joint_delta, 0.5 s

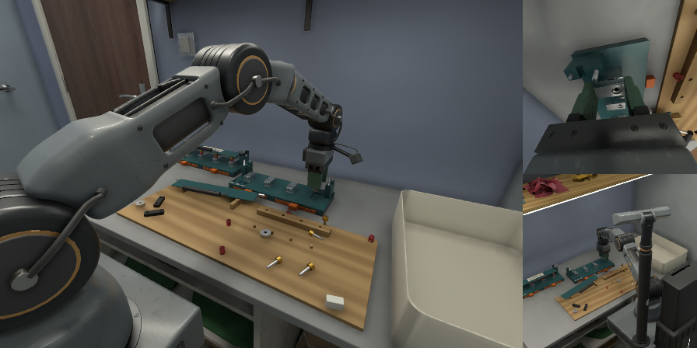R joints 14 57 55 0 67 79, 649 -148 75, 0 0 -100, -100 5 0, 44. Torso joints 438. Base. Camera 11 -287 377, 81 42 -41, 46 -89 1

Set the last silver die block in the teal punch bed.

R501514505501480501494 B500500500
